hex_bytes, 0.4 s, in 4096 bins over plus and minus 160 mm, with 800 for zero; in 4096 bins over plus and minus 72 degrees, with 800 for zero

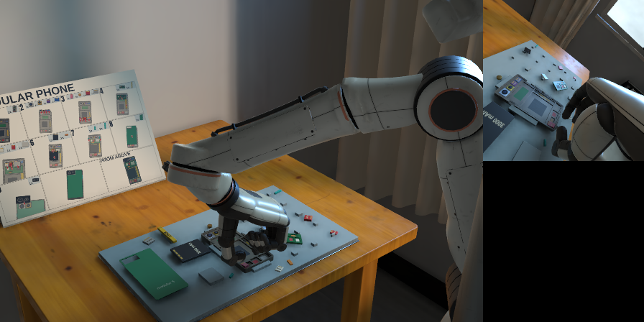R 17 714 977, 0 100 -1, 80 1 60, 7, tips 25 46 154, 25 87 157, 9 62 106, -14 57 94, -31 55 85. Camera 1511, 0 45 89, 100 0 0

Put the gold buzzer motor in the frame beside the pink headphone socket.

7B684E7E18447E651EF17800800800800800800800800800800800800800800800
